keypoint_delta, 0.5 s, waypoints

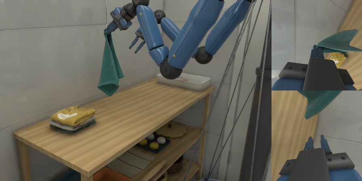R -8 222 1420, -61 78 -15, -80 -59 14, 28. L -131 112 1262, -68 62 39, 54 79 -31, 3. Base. Camera 526, 1 31 95, 100 -2 0

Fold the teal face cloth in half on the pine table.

R500500500 L500500500498496501502503498 B500500500
